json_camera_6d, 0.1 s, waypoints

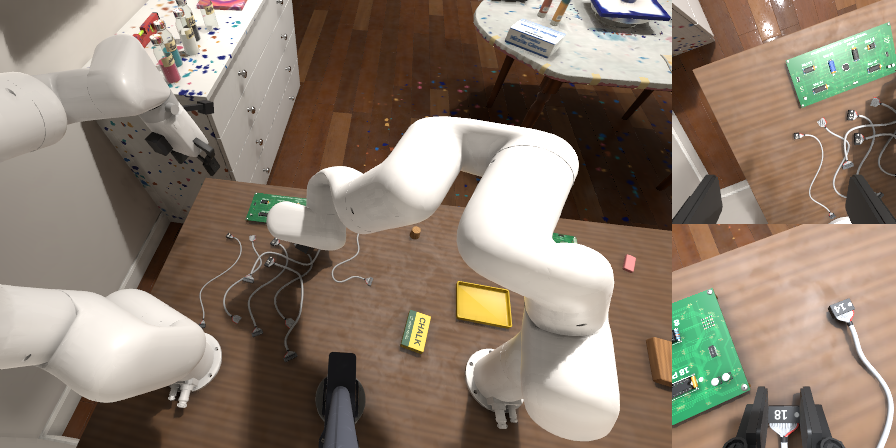R -26 29 899, 27 13 95, 85 44 -30, 24. L -318 -142 777, 14 52 84, 87 34 -35, 89. Camera 796, 0 -56 -83
{"right": {"position": [-0.026, 0.029, 0.899], "rotation": [0.461, -0.888, -0.006, 0.847, 0.441, -0.298], "gripper": 0.024}, "left": {"position": [-0.318, -0.142, 0.777], "rotation": [0.465, -0.786, 0.408, 0.875, 0.338, -0.347], "gripper": 0.089}}

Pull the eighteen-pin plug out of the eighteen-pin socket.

{"right": {"position": [-0.026, 0.029, 0.899], "rotation": [0.460, -0.888, -0.006, 0.847, 0.441, -0.297], "gripper": 0.035}, "left": {"position": [-0.318, -0.142, 0.777], "rotation": [0.465, -0.786, 0.408, 0.875, 0.338, -0.347], "gripper": 0.089}}
